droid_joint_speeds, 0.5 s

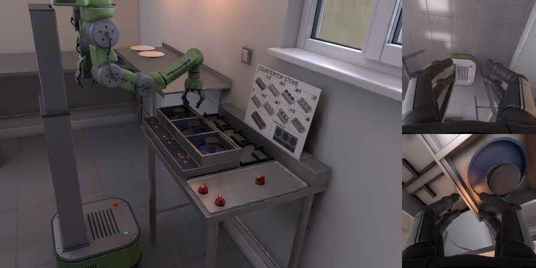R joints -12 4 49 61 128 144 -15, 545 -79 130, 4 9 -99, -88 48 1, 36, tips 18 -26 147, 18 27 146, -18 26 147, -18 -26 147. L joints 88 -55 78 90 119 149 -145, 91 454 121, 0 0 -100, 100 6 0, 60, tips 18 38 147, 18 -38 146, -18 -38 146, -18 38 146. Torso joints 758. Base. Camera -150 -1539 728, 41 80 -43, 90 -44 5

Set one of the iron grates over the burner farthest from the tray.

[0.02, 0.77, -0.87, -0.11, 0.50, -0.97, 1.92, 0.90, 0.000, 0.012, -0.004, 0.000, -0.012, -0.003, 0.000, -0.013, -0.004, 0.000, 0.013, -0.004, 0.00, 0.00, 0.00, 0.00, 0.00, 0.00, 0.00, 0.52, 0.000, 0.000, 0.000, 0.000, 0.000, 0.000, 0.000, 0.000, 0.000, 0.000, 0.000, 0.000, 0.000, 0.000, 0.000, 0.000]
